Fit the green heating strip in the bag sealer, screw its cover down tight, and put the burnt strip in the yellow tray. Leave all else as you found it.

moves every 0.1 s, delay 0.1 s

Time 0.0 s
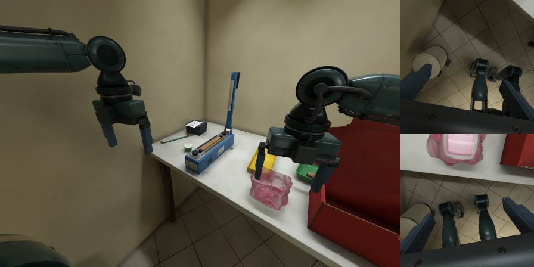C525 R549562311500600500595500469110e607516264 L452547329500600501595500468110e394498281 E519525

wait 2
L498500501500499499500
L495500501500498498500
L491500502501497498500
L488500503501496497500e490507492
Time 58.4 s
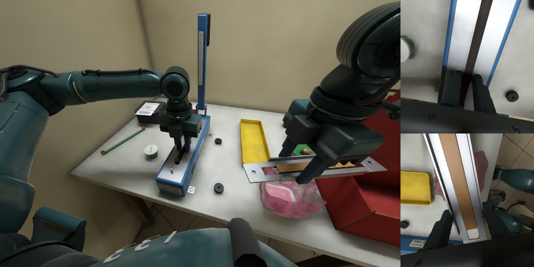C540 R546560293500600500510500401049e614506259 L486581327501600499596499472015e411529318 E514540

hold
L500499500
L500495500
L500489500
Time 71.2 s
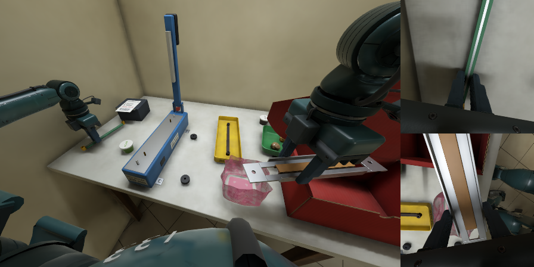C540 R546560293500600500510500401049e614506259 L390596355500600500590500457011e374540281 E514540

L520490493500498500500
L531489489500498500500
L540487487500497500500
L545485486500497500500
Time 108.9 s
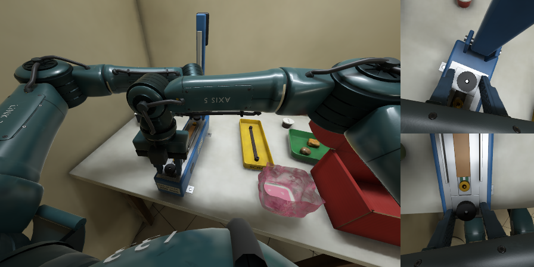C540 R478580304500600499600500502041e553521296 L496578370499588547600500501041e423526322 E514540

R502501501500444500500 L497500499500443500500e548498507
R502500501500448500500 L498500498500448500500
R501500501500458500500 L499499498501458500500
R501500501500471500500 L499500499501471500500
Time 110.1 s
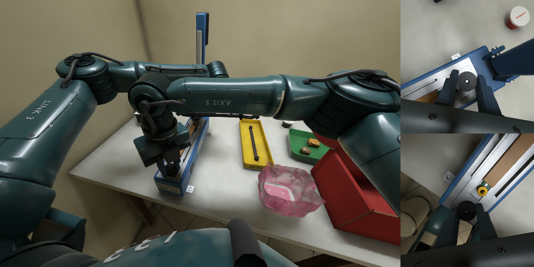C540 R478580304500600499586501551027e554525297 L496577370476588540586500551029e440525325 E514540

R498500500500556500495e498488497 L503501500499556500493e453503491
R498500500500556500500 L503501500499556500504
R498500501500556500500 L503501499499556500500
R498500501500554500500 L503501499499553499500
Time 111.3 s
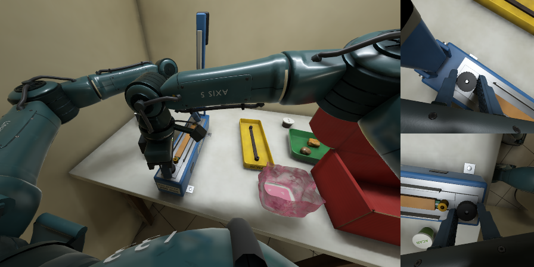C540 R477580305499600500511500401036e552514293 L498577369547588505511500401036e413536320 E514540

R501500498500461500500 L498500502501462501500
R501500498500455500500 L499499502501456500500
R501500499500453500500e501506502 L499500502500452500500
R501500499500452500500 L498499502500451500500
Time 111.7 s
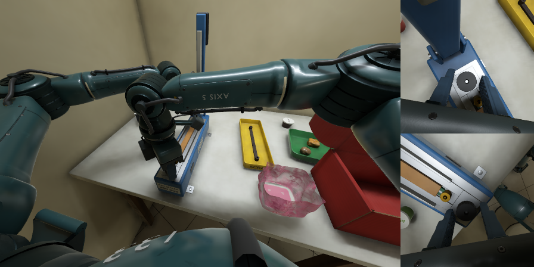C540 R477580304499600500555500417041e552517294 L498577370539588526555501416041e411532318 E514540

R502500499500449500500 L498499501500449500500e523483507
R502500499500446500500 L498500501500446500500
R502500500500444500500 L497500501500443500500
R502500500500443500494 L497500501501443500494e544490510
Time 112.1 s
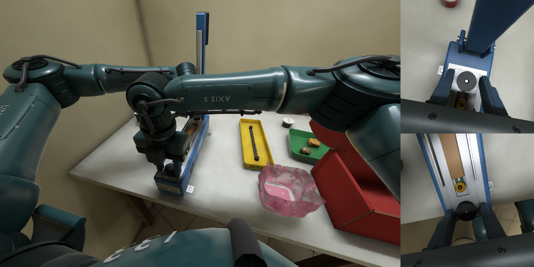C540 R478580304499600499599501485041e553520295 L497577370507588546599500485041e420525321 E514540

R502501501500443500500 L497499500501443500500
R502500501500444500500 L498499499501443500500
R502500501500450500500 L498501498500450500500
R501500501500460500488 L499500498500460500488e534503502
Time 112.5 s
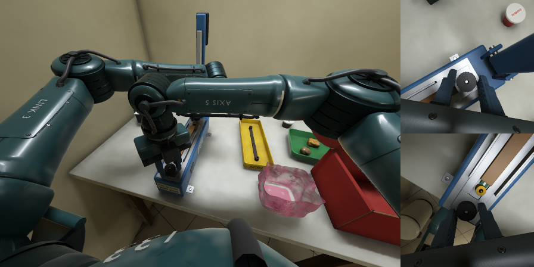C540 R478580304500600499579501561035e554524296 L496577370471588537579500562035e439524325 E514540

R500500501500482500500 L499500499500482500500
R500500500500509500500 L501500500501509500500
R499500500501532500500 L501500501500533499500
R499500499501547500495 L502500501499548499493e461496497
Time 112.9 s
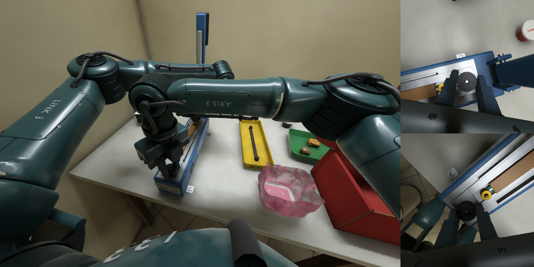C540 R478580304500600499571501571027e554526297 L495577370466588533570500571029e445524325 E514540

R498500500500555500500 L503500501499555500504
R498500500500557500500e498488497 L503500500500556500500
R498500500500557500500 L503501500499556500500
R498500501500556500500 L503501499499556500500e459510489
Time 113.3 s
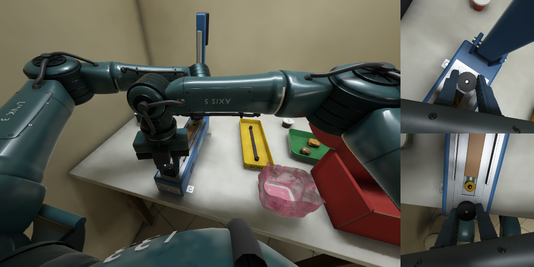C540 R478580304499600499599501511027e553522296 L496577371495588547599500511029e427524323 E514540

R498500501500554500500 L503501498499554500500
R498500501500552500500 L502501498499552500500
R499500501500550500500 L502501498499550500500e483512494
R499500502500548500500 L502501498500548500500
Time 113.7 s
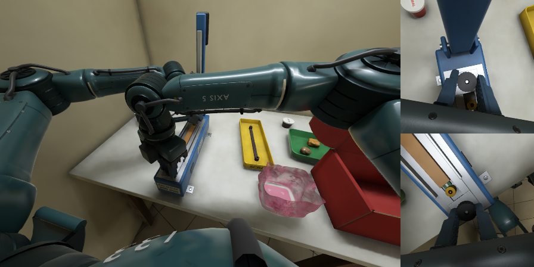C540 R477580304499600500572500430027e552518295 L497577370533588534572500430029e413529319 E514540

R499500502500547500500 L501501498500546500500
R499500502500541500500 L501501498500541500500
R500500501500533500510 L500501498500533500510
R500500500500509500508 L500501499500510500506
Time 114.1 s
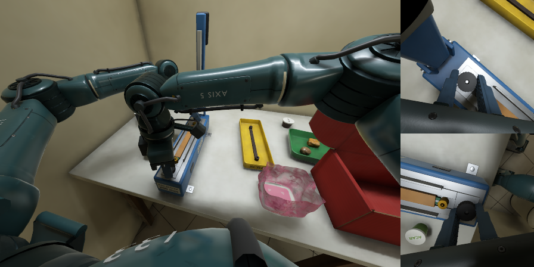C540 R477580305499600500517500401029e551515294 L498577369546588508517500402030e412534319 E514540

R500500499500484500508 L500500501500484500506e493493496
R500500499500466500500 L499499502501466500500
R501500499500457500500 L499499502501457500500
R501500498500453500500 L499500502500453500500
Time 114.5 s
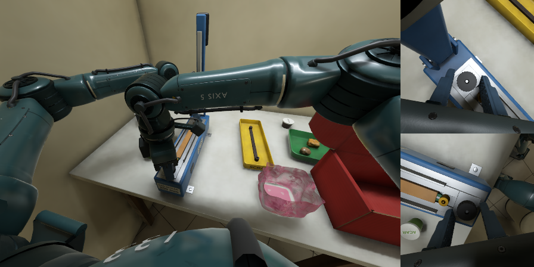C540 R477580305499600500542500409041e552516294 L498578370543588520542500409041e411533319 E514540

R502500499500452500500 L499500502500451500500e512483503
R501500499500450500500e501507502 L498500502500450500500
R502500499500447500500 L498500501500447500500
R502500499500445500500 L497500501500444500500
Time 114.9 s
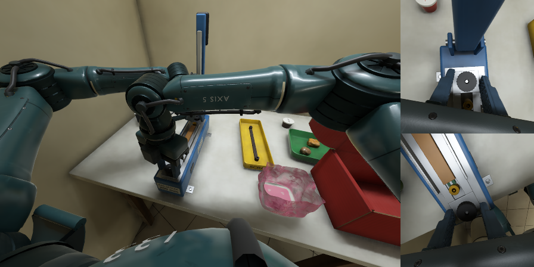C540 R477580304500600500591500459041e553519295 L497578370519588543591500458041e415527319 E514540

R502500500500444500500 L497499501500443500500e545489511
R502500501500444500494 L497499500500443500494
R502500501500444500500 L497499499501443500500
R502501501500446500500 L498500498501447500500e545501505
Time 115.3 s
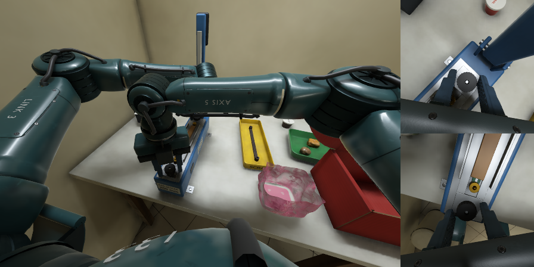C540 R478580304500600499593501537037e554523296 L496577370482588543593500538035e432523324 E514540

R502501501500455500500 L499500498501456500500
R501500501500472499488 L499500499500472500488
R500500500500498499500 L500500500500498500500
R500500500500523500500 L500501501500523500500
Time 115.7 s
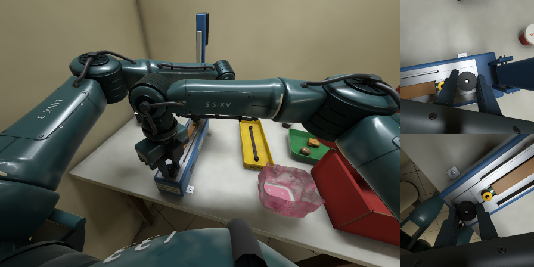C540 R478580304500600499561500579028e554526297 L495577370462588528561500580029e447524325 E514540

R499500500500542500500 L501501502500543500500e465494497
R499500499500553500495 L502501502499553500494
R498500500500557500500e499488497 L502501501499556500500
R498500500500557500500 L503501500499557500500
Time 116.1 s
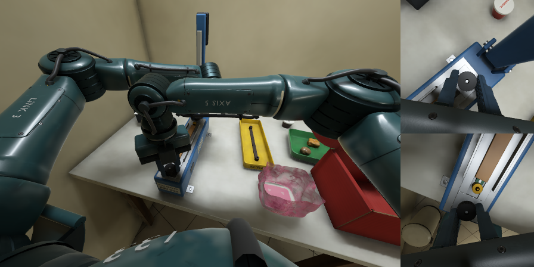C540 R478580304500600499596501529028e554524297 L496577370486588545596500529028e435522324 E514540

R498500501500557500500 L503501500499557500500e455509489
R498500501500556500500 L503502499499556500500
R498500501500553500500 L503502499500553499500
R499499502500550500500 L502502498500550499500
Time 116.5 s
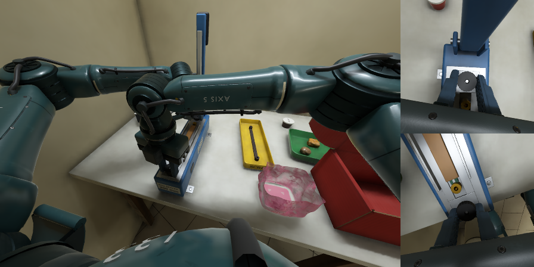C540 R477580304499600499587500451028e553520295 L497577370523588541587500451028e417526320 E514540

R499499502500549500500 L502502498500548500500e489513497
R499499502500548500500 L502502498499547501500
R499499502500544500500 L501502498499544500500
R500499502500537499500 L501501498500538500500
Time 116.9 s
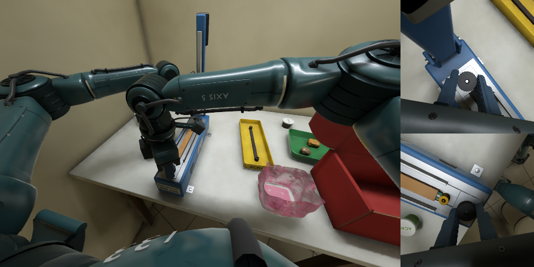C540 R477581304499600500535500406028e552516294 L498577370544588516535500406028e411532318 E514540

R500499501500526499500 L501501498500526500500
R500499501500513500500 L501501499500512500500
hold
L500501500500501500500
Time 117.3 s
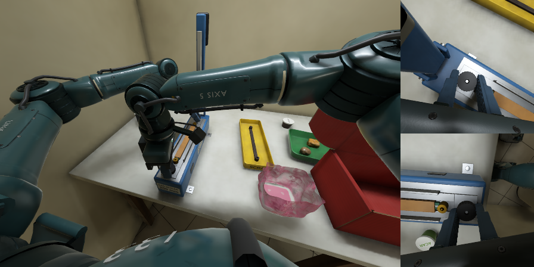C540 R477581305500600500505500400028e551514293 L498577369547588502505500400028e414536320 E514540

R500499500
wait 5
R500498500
hold
hold
R500498500500487500510 L500501500500487500510e496493498
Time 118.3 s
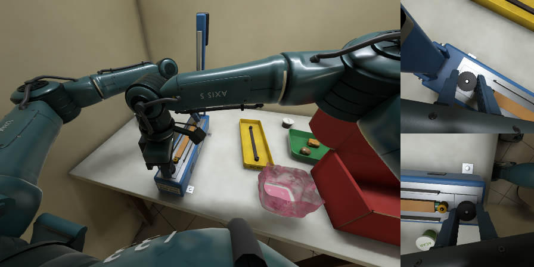C540 R477581305499600500504500400028e551514293 L498577369547588502504500400028e414536320 E514540

R500498499500474500514 L500501501500474501513
R501500498500463500500 L500500502501463500500
R501501498500457500500 L499499502501456500500
R501501498500454500500 L499500502500453500500
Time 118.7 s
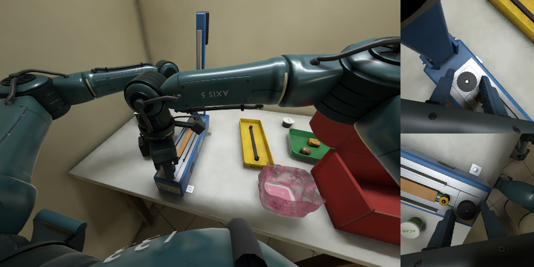C540 R477579304499600500543500410042e552515294 L498577370542588521543501410041e411532318 E514540

R501500499500453500500e502506502 L499499502500453500500e511483503
R502500499500451500500 L498500502500452500500
R502500499500448500500 L498499501500448500500
R502501500500445500500 L498500501500445500500e537486510
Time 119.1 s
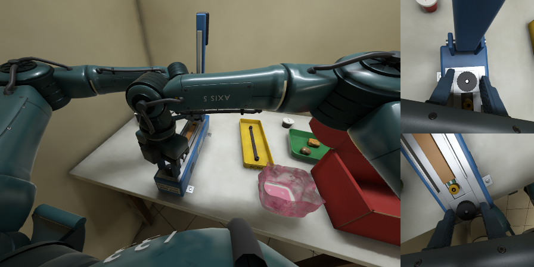C540 R477580304499600500591500459042e553519295 L497578370519588543591501458041e415526319 E514540

R502501500500444500500 L497499501501443500500
R502500500500444500494 L496500500501443500494
R502500501500444500500 L497500499500443500500e548497507
R502500502500446500500 L498500499500446500500
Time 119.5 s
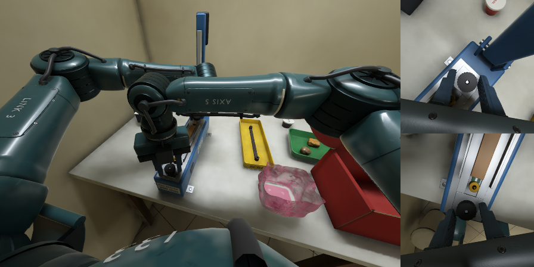C540 R478580304500600499593501537036e554523296 L496577370482588544593501537035e432522323 E514540

R502500501500455500500 L499499499501455500500
R501500501500472500488 L499500498501472500488
R500500500500499499500 L500500499500499500500
R500500500501523499500 L501500501500524499500e481494499
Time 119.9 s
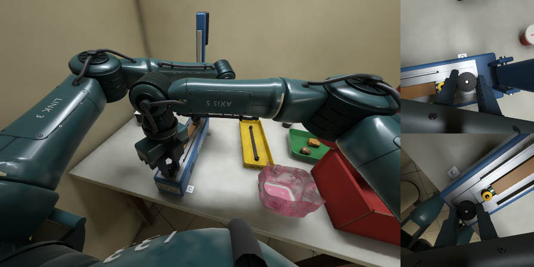C540 R478580304500600499561501579028e554526297 L495577370462588528560501580029e447523325 E514540

R499500499501542500500 L502501501500543499500
R499500499500553500495 L502501501500552500494
R498500500500556500500e498489497 L503501501499556500500e453502493
R498500500500557500500 L503501500499556500500
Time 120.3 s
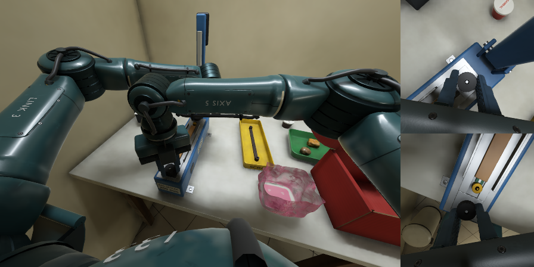C540 R478580304500600499596500529027e554524296 L496577371486588546596500529028e435522324 E514540

R498500501500557500500 L503501499499557500500
R498500501500556500500 L503501498499555500500e461511489
R499500501500552500500 L502501498499552500500
R499500501500549500500 L502501498499549500500
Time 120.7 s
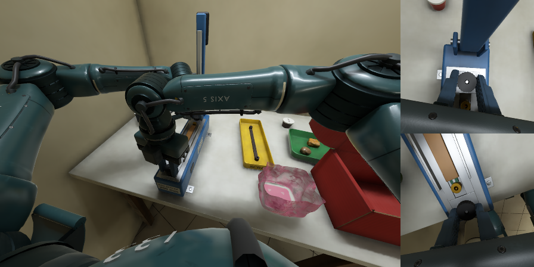C540 R477580304499600500587500451027e553520295 L497577370523588541587500451028e417525320 E514540

R499500502500547500500 L501501498499547500500
R500500502500547500500 L501501497500546500500
R500500502500544500500 L501501498500544500500
R500500501500538500500 L500501498500538500500e509517506
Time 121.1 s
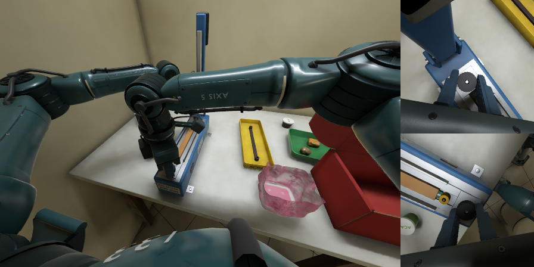C540 R477580304499600500536500407027e552516294 L498577370544588518537500407028e411532318 E514540

R500500501500522500510 L500501499500522500510
R500500500500497500508 L500501500500496500507
R501500499500474500513 L500501501500474501512
R501500498500460500500 L499500502500461500500
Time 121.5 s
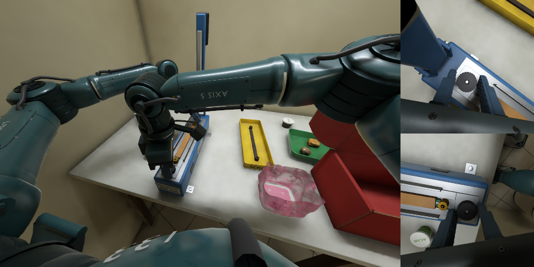C540 R477580305499600500520500402036e552515294 L498578369546588510521500402035e413536320 E514540

R501500498500455500500 L499500502500455500500e497485497
R501500499500453500500 L498500502500452500500
R501500499500451500500 L499499501500451500500
R502500499500449500500e501506502 L498500501500449500500
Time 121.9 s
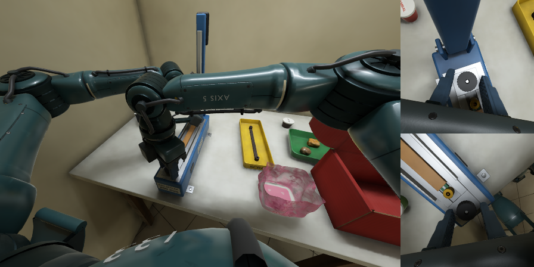C540 R477580304499600500576501435041e553519295 L497578370530588536576500435041e412531319 E514540

R502500499500446500500 L498500501500446500500
R502500500500444500500 L497499501500443500500e540488511
R502501500500443499494 L497499501501442500494
R502500500500444500500 L497499500501443500500
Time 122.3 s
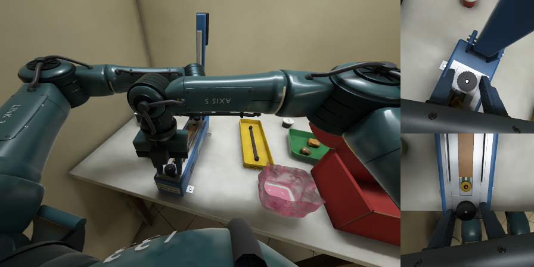C540 R478580304500600499600501508041e554522296 L496577371496588547600500508040e424526322 E514540

R502500501500444500500 L498500499500444500500e547498506
R502500501500451500500 L498500498500451500500
R501500501500461500488 L499500498501462501488
R500500501500484500500 L499501499501485500500
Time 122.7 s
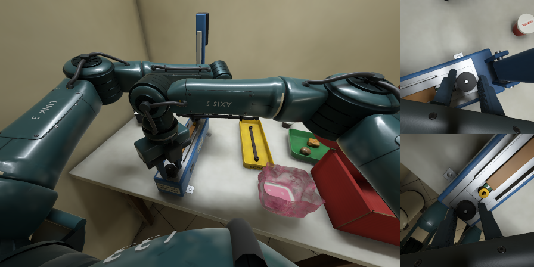C540 R479580304500600499573500568035e554525297 L495577370468588534572500569035e443525325 E514540

R500501500500511499500 L500500501500511500500
R499501500500535499500 L501501501500534499500
R499501500500549500495 L502501501499549499494e458496496
R498500500500555500500 L503501501499555500500
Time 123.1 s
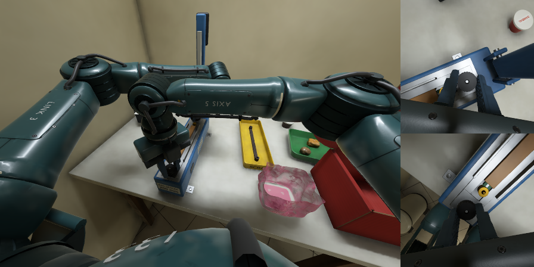C540 R478580304500600499583500556027e554525297 L496578370474588539583500556028e441526325 E514540

R498500500500557500500 L503501500499556500500
R498500501501557500500e498488497 L503501500499556500500e455506490
R498500501501557500500 L503501499499556500500
R499500502500554500500 L503501498500554500500
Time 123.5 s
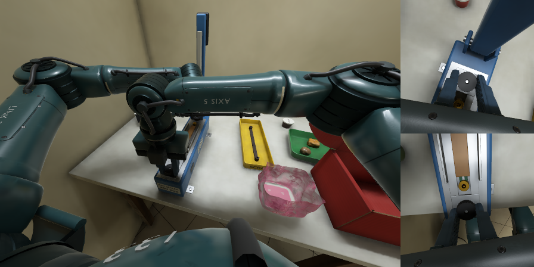C540 R478580304500600499598500478027e553522296 L497578371510588546598500479028e422527322 E514540

R499500502500551500500 L502501498500552500500
R499500502500550500500 L502501498500550500500
R500500502500549500500 L502501498500548500500e495510499
R500500502500546500500 L502501498500546500500
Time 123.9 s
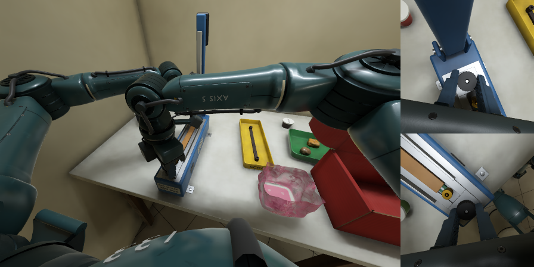C540 R477580304499600499564500423027e552518295 L497578370536588530564500423028e411532318 E514540

R500500502500541500500 L501501498500541500500
R500500501500531500510 L501501499500531500510
R501500500500507500508 L501501500501507501508
R501500499500482500510 L500501501501482501512
